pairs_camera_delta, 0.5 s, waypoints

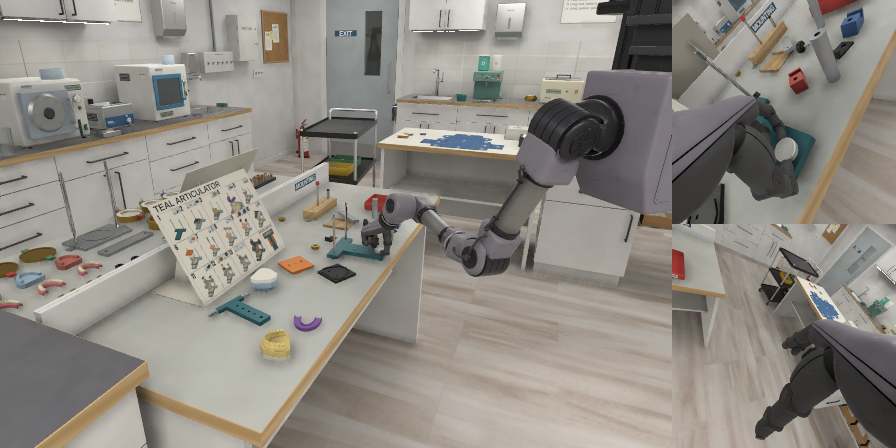R 1012 -386 1591, 0 93 37, -35 -35 87, 96, tips 15 -12 123, 26 105 124, 5 106 125, -16 106 122, -40 102 103. L 137 94 1477, -1 93 37, 58 30 -75, 16, tips 15 -25 108, 23 -67 110, 5 -44 67, -12 -42 59, -27 -39 54. Base. Camera 650, 0 -93 -37

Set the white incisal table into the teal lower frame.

L: position x=+0 y=+0 z=+0 grip=+5 thumb thumb_x=+0 thumb_y=+5 thumb_z=+0 index index_x=+0 index_y=-4 index_z=+0 middle middle_x=+0 middle_y=+0 middle_z=-1 ring ring_x=+0 ring_y=+0 ring_z=-1 little little_x=+0 little_y=+0 little_z=+0
